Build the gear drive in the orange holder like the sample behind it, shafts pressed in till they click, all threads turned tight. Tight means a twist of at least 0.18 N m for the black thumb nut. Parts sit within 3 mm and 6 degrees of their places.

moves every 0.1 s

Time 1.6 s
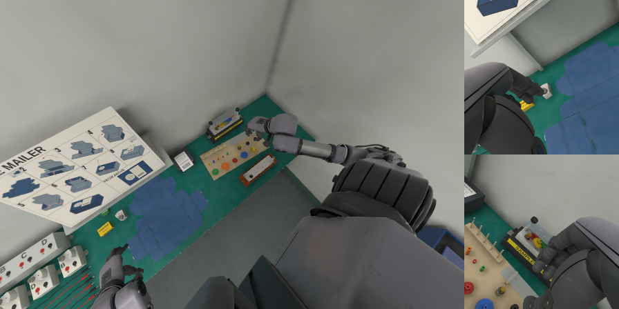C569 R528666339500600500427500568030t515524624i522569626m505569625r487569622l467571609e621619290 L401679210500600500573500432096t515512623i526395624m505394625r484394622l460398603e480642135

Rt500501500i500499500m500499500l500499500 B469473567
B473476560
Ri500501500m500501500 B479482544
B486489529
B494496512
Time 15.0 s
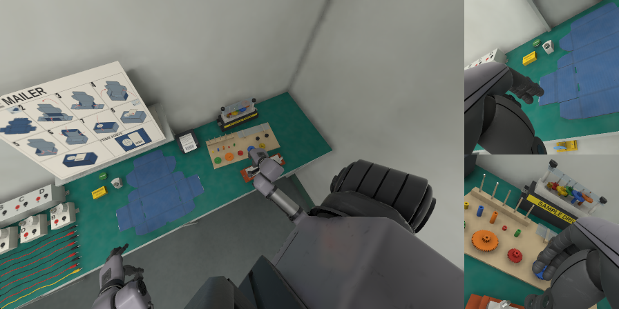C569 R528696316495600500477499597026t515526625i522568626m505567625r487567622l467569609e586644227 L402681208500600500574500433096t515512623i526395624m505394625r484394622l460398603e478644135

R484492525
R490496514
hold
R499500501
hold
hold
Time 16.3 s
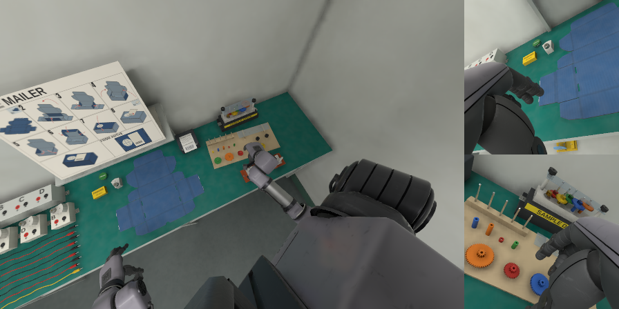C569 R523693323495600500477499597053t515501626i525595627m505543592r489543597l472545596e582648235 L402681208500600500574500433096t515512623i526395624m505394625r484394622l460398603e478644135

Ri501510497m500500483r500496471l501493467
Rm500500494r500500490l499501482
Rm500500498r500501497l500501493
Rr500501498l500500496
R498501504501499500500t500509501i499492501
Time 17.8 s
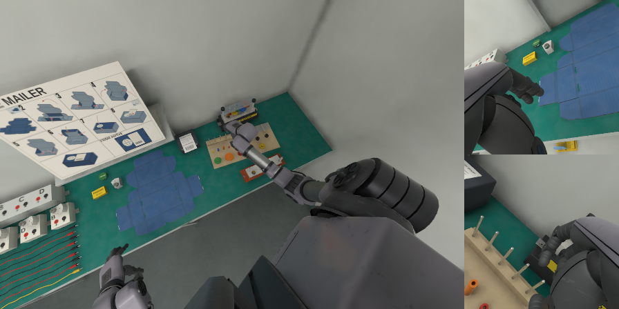C569 R498704361496600505442493581019t516523608i523569610m505543574r489540566l473537559e564651275 L402681208500600500574500433096t515512623i526395624m505394625r484394622l460398603e478644135

R483520525i500495500
R491515514i500496500
Rt500501500
Rt500503500
Rt500504500
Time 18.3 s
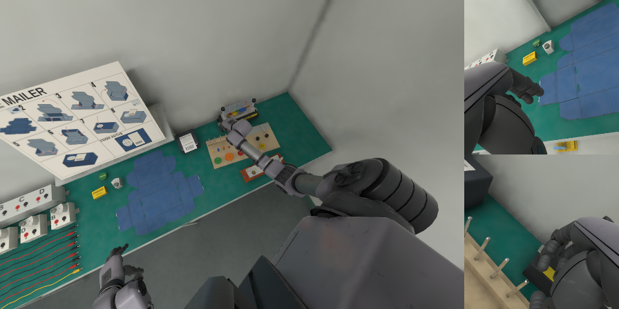C569 R493709368496600505440493580013t516525608i522563609m505543574r489540566l473537559e557650281 L402681208500600500574500433096t515512623i526395624m505394625r484394622l460398603e478644135

Rt500501500i500499500
Ri500501500
Rt500499500i500499500
Rt500504499i500497499m500500499r500500499l500500499
Rt500502500i500501500m500500499r500500499l500500501
Rt500502500i500501500m500501500r500499500l500500501
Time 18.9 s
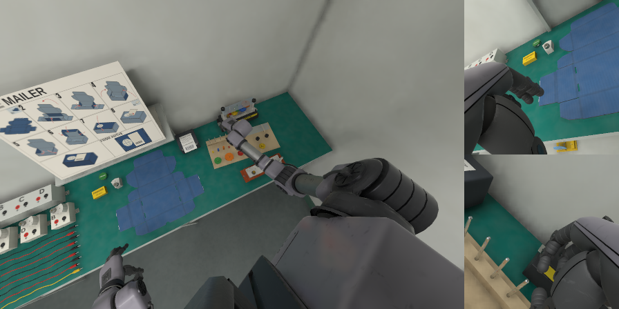C569 R493709368496600506441493580009t516529608i522561609m505544574r489540566l473537559e557650281 L402681208500600500574500433096t515512623i526395624m505394625r484394622l460398603e478644135

Rm500500501r500500501
hold
R498503500
R496507500
R495512500
R495516500
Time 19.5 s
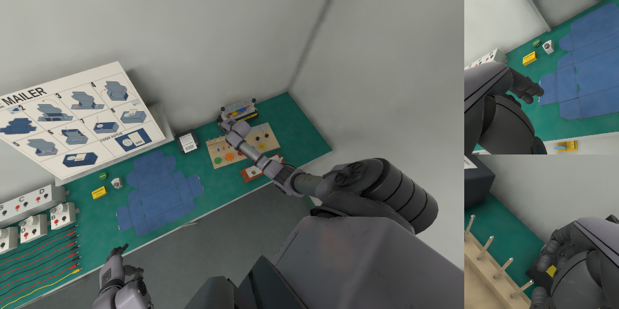C569 R492712367496600505441493580009t516529608i522563609m505544575r489540567l473537560e555650281 L402681208500600500574500433096t515512623i526395624m505394625r484394622l460398603e478644135

R496517500t500504500i500497500
R498515500t500505500i500495500
R500510500
R500505500t500503500i500495500
Ri500495500
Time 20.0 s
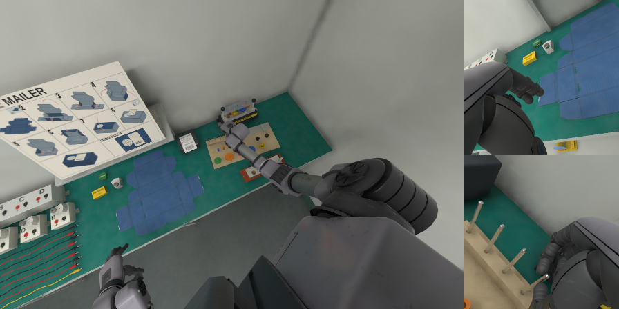C569 R491718367496600505441493580002t516534608i522558609m505544575r489540567l473537560e552649282 L402681208500600500574500433096t515512623i526395624m505394625r484394622l460398603e478644135

Rt500502500i500495500
Rt500503500i500495500
Rt500504500i500495500
Rt500499500i500499500
Rt500502498i500498498m500500498r500500499l500500499
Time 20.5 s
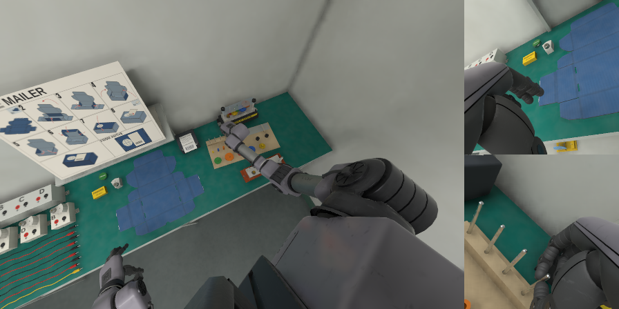C569 R491718367495600506441493580000t515536609i521552610m505544575r489540567l473537560e552649282 L402681208500600500574500433096t515512623i526395624m505394625r484394622l460398603e478644135

R501501500500500499500t501504497i500496496m500500497r500500497l500500497
Ri500496497m500500497
Rt501505498m500500497r500500497l500500497
R500495500m500500497r500500497l500500498
R500486500m500500497r500500497l500500498
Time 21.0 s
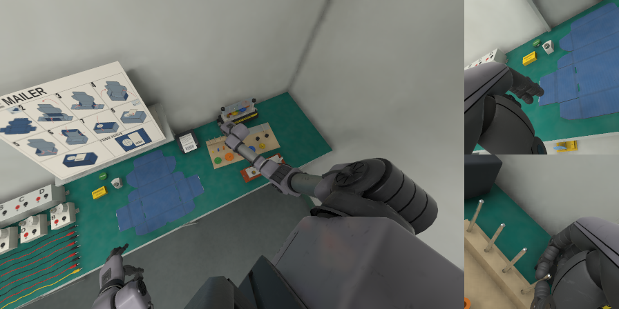C569 R491719367496600506441493580000t515537607i521552609m505544571r489540563l473537557e552649282 L402681208500600500574500433096t515512623i526395624m505394625r484394622l460398603e478644135

R504475495500501500500t501504499m500500497r500500497l500500498
R511466487500502500500
R521467474500503500500m500500497r500501497l500501498
R530476465500504500500
R535482458500505500500i500496498m500500497r500501497l500501498
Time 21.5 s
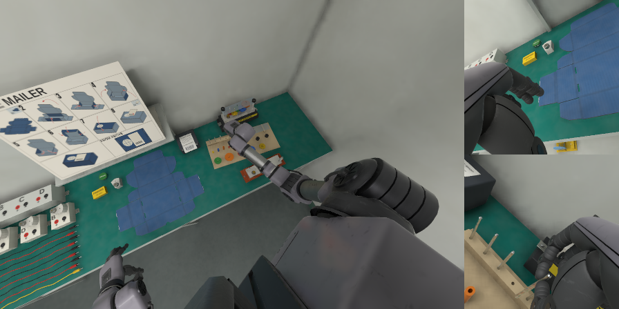C569 R498704359496600506444493582000t515537608i521552609m505544566r488541558l473538553e564652272 L402681208500600500574500433096t515512623i526395624m505394625r484394622l460398603e478644135

R537484457499506500500
R536485457499506500500
R536485457500506500500m500501498r500501499l500501499
R537485456500506500500
R537486456499507500500
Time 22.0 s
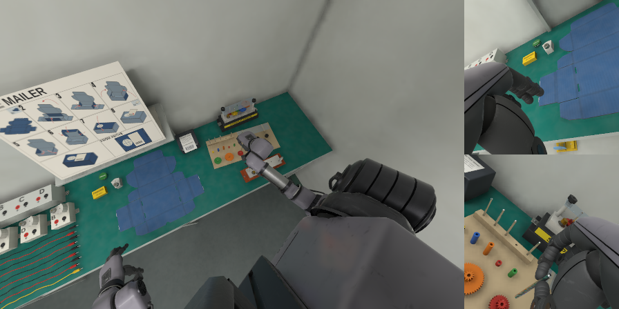C569 R515696339497600507452492587000t515537608i521552609m505544563r488542556l472539552e584650251 L402681208500600500574500433096t515512623i526395624m505394625r484394622l460398603e477644135

R537489457499505500500
R536494457499503500500
R532498462
R523500473
R513501484
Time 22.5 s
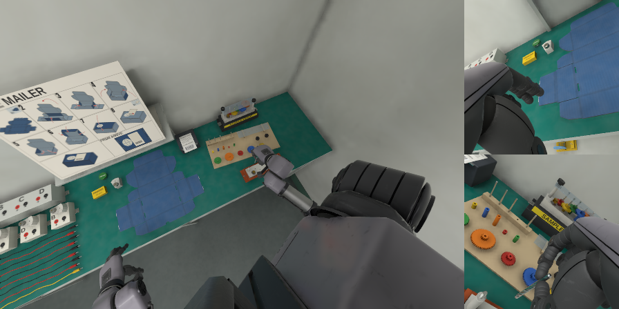C569 R534692317497600506457493590000t515537608i521552609m505545563r488542556l472540551e600640232 L402681208500600500574500433096t515512623i526395624m505394625r484394622l460398603e477644135

R505501494
hold
hold
hold
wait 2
R501508499501500499500
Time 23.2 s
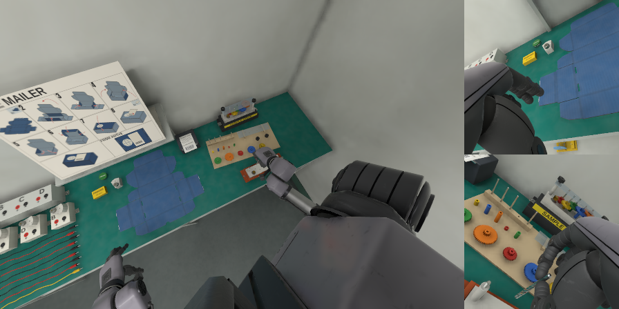C569 R535692316497600506457493590000t515537608i521552609m505545563r488542556l472540551e601638231 L402681208500600500574500433096t515512623i526395624m505394625r484394622l460398603e478644135

R501515498502500499500
R502523497503500499500
R502526497503500499500
R501526498
R500525499
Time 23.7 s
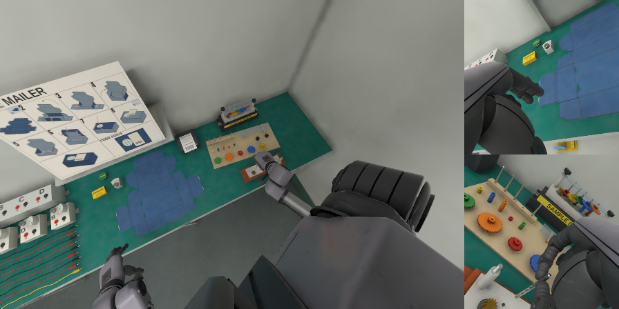C569 R536704315499600510457491590000t515537608i521552609m505545563r488542556l472540551e598639228 L402681208500600500574500433096t515512623i526395624m505394625r484394622l460398603e478644135

R500520500
R500517500
R500510500
hold
hold
